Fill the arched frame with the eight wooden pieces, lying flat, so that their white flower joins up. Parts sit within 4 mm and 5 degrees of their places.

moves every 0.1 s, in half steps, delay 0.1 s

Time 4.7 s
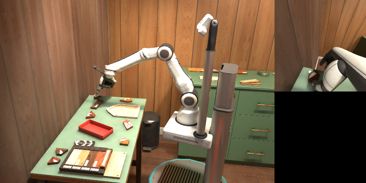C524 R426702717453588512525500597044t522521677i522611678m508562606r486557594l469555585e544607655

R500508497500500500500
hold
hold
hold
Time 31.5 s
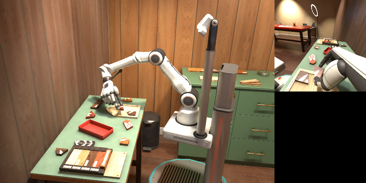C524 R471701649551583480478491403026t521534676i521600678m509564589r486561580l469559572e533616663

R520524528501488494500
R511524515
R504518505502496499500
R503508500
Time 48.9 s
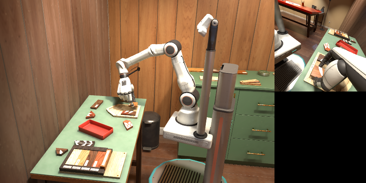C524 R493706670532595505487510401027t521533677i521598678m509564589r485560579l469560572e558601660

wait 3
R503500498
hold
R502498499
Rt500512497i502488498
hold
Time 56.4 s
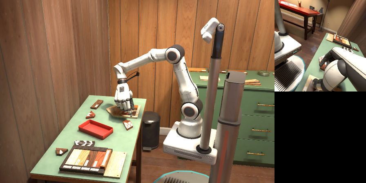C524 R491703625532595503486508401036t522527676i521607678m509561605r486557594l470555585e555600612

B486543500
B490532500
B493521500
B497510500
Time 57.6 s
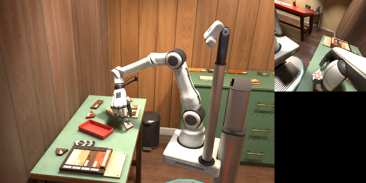C524 R487701605532595501479509403039t522525676i521608678m509562605r486557594l470555585e554600595

R437498454497568500500
R434498449497574502500
R433498447496576505500
R433498445497576507500
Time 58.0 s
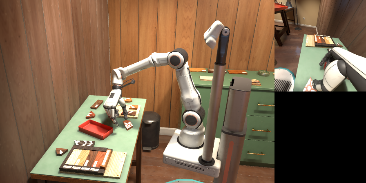C524 R474701595531594485437509423041t522523676i521610678m509562605r486557594l470555585e557599593

R433498445499576506500
R434496446499578506500
R442496450499570508500
R450496455499562508500
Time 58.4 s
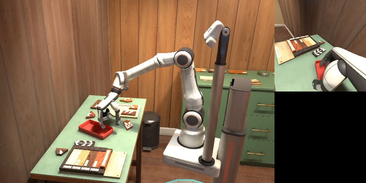C524 R458701582518594470406508468041t522523676i521610678m509562605r486557594l470555585e565596587

R456498460500554507500
R461498466501546504500
R466498470501540504500
R471498474501536504500
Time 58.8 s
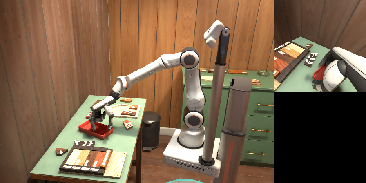C524 R447701573503594465401506508041t522523676i521610678m509562605r486557594l470555585e570595583

R476498473501532504500
R478496476501526504500
R480498480500524503500
R480498482500524503500
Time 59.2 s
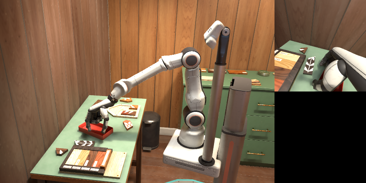C524 R439701567492594466406504534041t522523676i521610678m509562605r486557594l470555585e570595581

R482498481501524502500
R480498480500524500500
R478500479498526501500
R474498477500528503500
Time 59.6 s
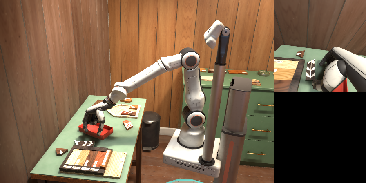C524 R434701563486594468414504551041t522523676i521610678m509562605r486557594l470555585e567595579

R474498474501532502500
R465498469501540502500
R454500459500552503500
R445498451500562503500
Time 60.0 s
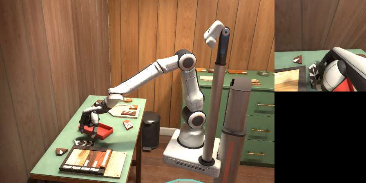C524 R427701557476594474431503572041t522523676i521610678m509562605r486557594l470555585e558598574

R441498446501564502500
R441500446501562502500
R448502451501558502500
R454502457501552502500
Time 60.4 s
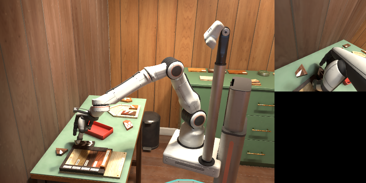C524 R413700546466593488471501596041t522523676i521610678m509562605r486557594l470555585e537609560

R459502463501544502500
R462506468501538502500
R470512472500534500500
R480522480498526501500
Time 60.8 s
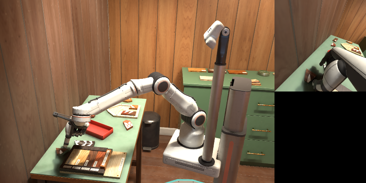C524 R404701539463593502503499600041t522523676i521610678m509562605r486557594l470555585e521627549

R488526487498514501500
R496522495
R500512500500502500500
R501504502
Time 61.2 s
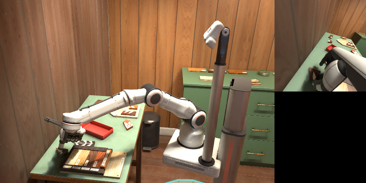C524 R401706537463593505513500599041t522523676i521610678m509562605r486557594l470555585e517634547

hold
hold
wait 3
R504496502
hold
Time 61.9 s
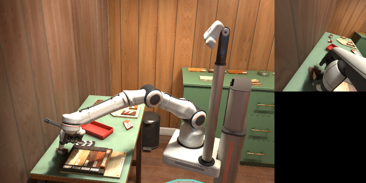C524 R401707537463593506514500599041t522523676i521610678m509562605r486557594l470555585e517635546

hold
hold
R497502502
R490506503498498501500
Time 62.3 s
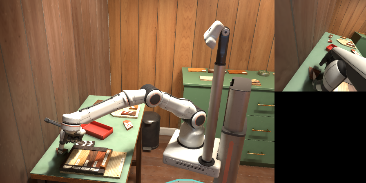C524 R401707537463593506514500599041t522523676i521610678m509562605r486557594l470555585e517635546

R487510502
R487512502
R487520502
R490526503
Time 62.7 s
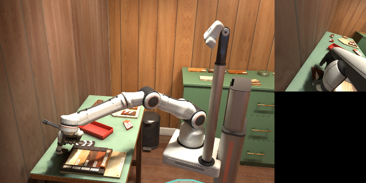C524 R398711537463593505513500599041t522523676i521610678m509562605r486557594l470555585e514639546

R497522502
R501516502
R503506500
R503500500
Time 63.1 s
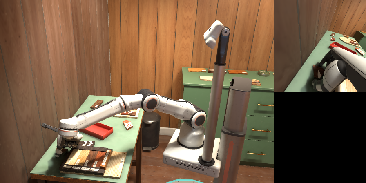C524 R397715537463593505513500599041t522523676i521610678m509562605r486557594l470555585e513641546

hold
R503496500499500498500
hold
hold
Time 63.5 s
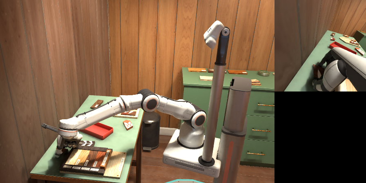C524 R397715537463593504513501599041t522523676i521610678m509562605r486557594l470555585e513641546

hold
R502500503
R501502502
R503504500
hold
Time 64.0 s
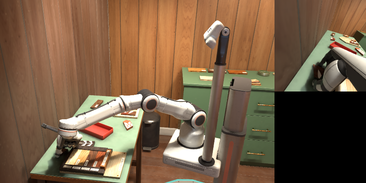C524 R397715537463593504513500599041t522523676i521610678m509562605r486557594l470555585e513642546

R503498500
hold
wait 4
R504496502t500504501i500497500
R504496502501502502500t500509500i500491500
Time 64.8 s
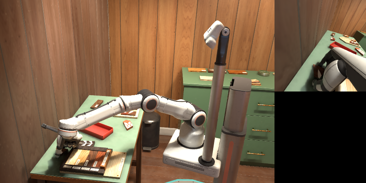C524 R397715537463593505513500599040t522524677i521610678m509562605r486557594l470555585e513641546

Rt500513500i500488500
R503496500t500512500i500487500
Rt500501500i500497500
Rt500504498i500494498m500500498r500500498l500500498
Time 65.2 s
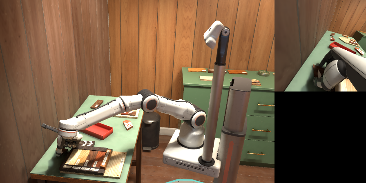C524 R397715537463593505514500599027t521533677i521600679m509561605r486557594l470555585e513641546

Rt501509497i501490497m500500495r500500496l501500496
Rt501512497i501490497r500500496l501501496
Rt501513498i501489498m500500495r500500496l501501496
Rm500500496r500500496l501501496
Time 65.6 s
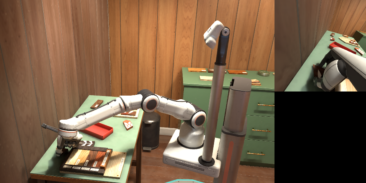C524 R397715537463593505514500599026t521534676i521599678m509562600r486557589l470556580e513642546

Rm500500496r500501496
Rt501511498m500500496r500501496l500501497
Rm500500496r500501496l500501497
Rm500500496r500501496l500501497
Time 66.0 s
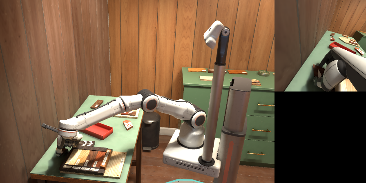C524 R397715537463593505514500599025t522534676i521600678m509562595r486558585l470557577e513642546

R504494502m500501496r499501496l500501497
R504476502
R504456505m500502498r499502498l500501498
R514436519
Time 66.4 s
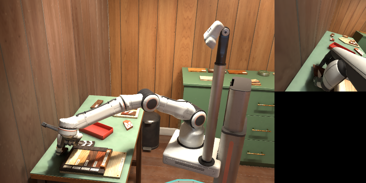C524 R397712537463593505514500599026t522534676i521600678m509563590r486559580l469559573e513641546

R527432537
R542450558
R555478574503500500500
R563494588
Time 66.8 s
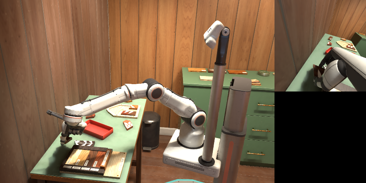C524 R403701547462593505514500599026t522534676i521600678m509564589r485560580l469559572e520629551

R570496597
R576498606503502498500
R577498607
R577500607
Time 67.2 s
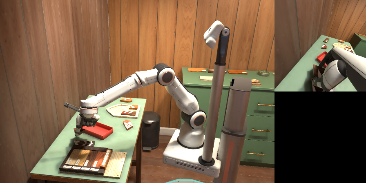C524 R420700571462592507513498599026t522534676i521600678m509564589r485560580l469559572e537608565

R579500610503502498500
R577498607
R578498609506502498500
R575498608
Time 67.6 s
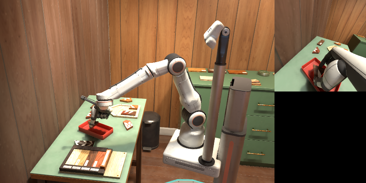C524 R434700592462592507513498599026t522534676i521600678m509564589r485560580l469559572e549601572

R575500608t500511498i502488498m500500499r500501499
R577498610503502498500
R575498608506502498500
R575498608
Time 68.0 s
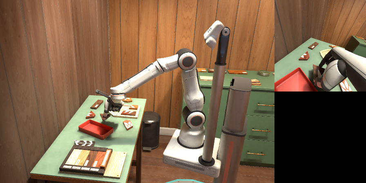C524 R453701618463592509513495599026t521534676i522600678m509564589r486561579l469559572e568595580

R575498608
R574498607504502499500
R575498608506502498500
R574498607506502498500
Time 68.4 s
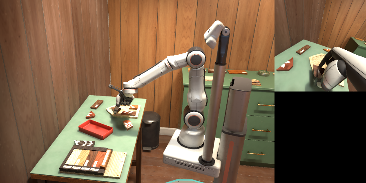C524 R467701638463592510513494599026t521534676i522600678m509564589r486561579l469559572e578594581

R572496606
R565500596504502499500
R554506579506502498500
R539512558
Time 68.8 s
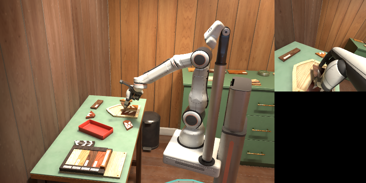C524 R482701660463592511513493599026t521534676i522600678m509564589r486561579l469559572e586594580

R523520535
R511522522
R503518508503502500500
R501512502
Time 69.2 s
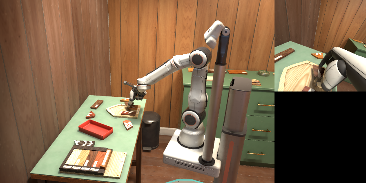C524 R487706667464592513513492599026t521534676i522600678m509564589r486561579l469559572e584594581

hold
hold
hold
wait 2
R498500501
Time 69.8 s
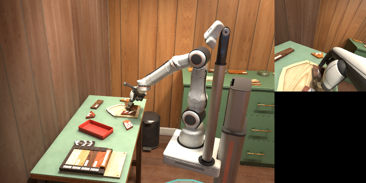C524 R487707667464592514514491599026t521534676i522600678m509564589r486561579l469559572e583594581

hold
hold
hold
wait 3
R490500510
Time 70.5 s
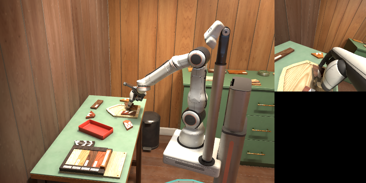C524 R486707667464592514514491599026t521534676i522600678m509564589r486561579l469559572e583594581

R480500520501502502500
R481502521
R489500515
R495500506
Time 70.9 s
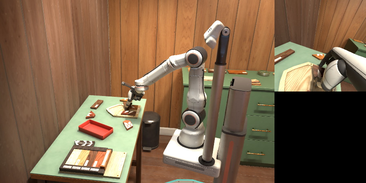C524 R483707670463592514515491598026t521534676i522600678m509564589r486561579l469559572e579594584

R498502501
R502508499
R502516499
R502516499
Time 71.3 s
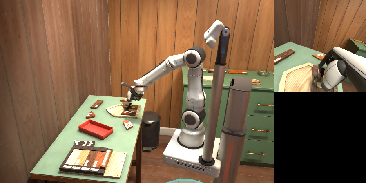C524 R482709671463592514515491598026t521534676i522600678m509564589r486561579l469559572e577594585

R501514502
R503506500
R507502500
R508500501
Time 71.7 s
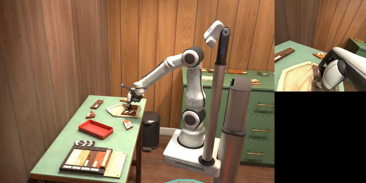C524 R482712671463592514515491598026t521534676i522600678m509564589r486561579l469559572e575594586

R508500501
hold
hold
hold
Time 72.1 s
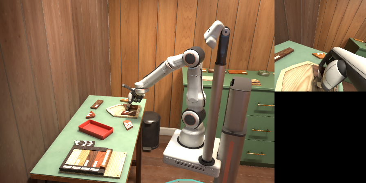C524 R483712671463592514515490598026t521534676i522600678m509564589r486561579l469559572e576594585

Rt501506499i501494499
Rt501500500i500499500
Rt500499500i500501500
Rt500498500i500502500
Rt500498500i500502500
Rt500497500i500502500
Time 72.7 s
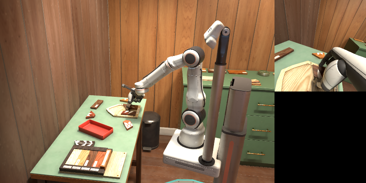C524 R484712671463592514515490598029t522532676i522602678m509564589r486561579l469559572e576594585

Rt500496500i500504500m500499506r500500504l501498505
Rt500496500m500499508r500498505l500498505
Rm500501510r500497510l501498508
Rm500500509l501499506
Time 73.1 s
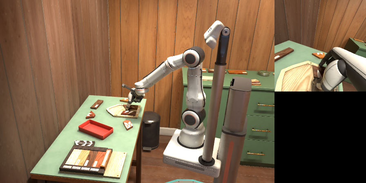C524 R484712671463592514515490598034t522528676i522606678m509563594r486560583l469557576e576594585

Rm500499507r500500505l500500504
R501498504m500498505r500500503l500500502
R500498507m500499503r500500503l500500502
R503500508
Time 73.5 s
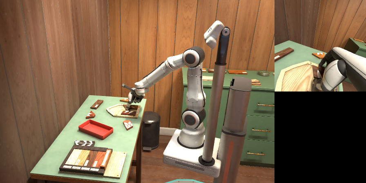C524 R484712672463592514515490598036t522527676i522606678m509562604r486558591l469556582e576594586

R506500508r500499502l501499502
R505498506500502500500
R504498505
hold
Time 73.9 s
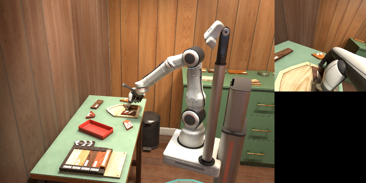C524 R484712673463592514515491598036t522527676i522606678m509562605r486557594l470556584e576594586

R500500497
R499500491
R500498490
hold
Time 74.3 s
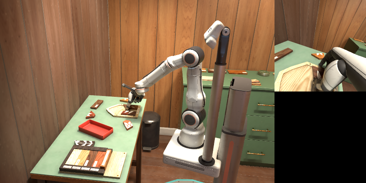C524 R484712672463592515516491598036t522527676i522606678m509562605r486557594l470555584e576594586

hold
R500500500
hold
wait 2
R500478500t500496500i500504500
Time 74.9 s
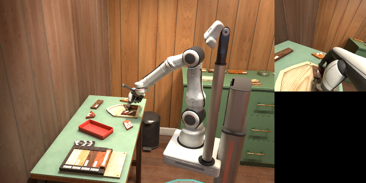C524 R484712672463592515516491598036t522527676i522606678m509562605r486557594l470555584e576594586

R497460507500496500500
R482462543498486494500
R464476580497476490500
R459490594497472490500
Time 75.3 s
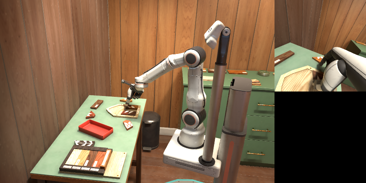C524 R481705678465593511508491599041t522523676i522610678m509562605r486557594l470555584e577594585

R466496586497474492500
R474494578498476494500
R482494567500480497500
R489496553502484499500
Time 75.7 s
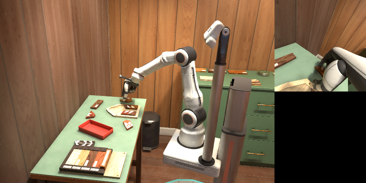C524 R473705697470595501486495599041t522523676i522610678m509562605r486557594l470555584e566597599

R495496533501488502500
R500496524501490502500
R504496529500490503500
R505500531498488504500
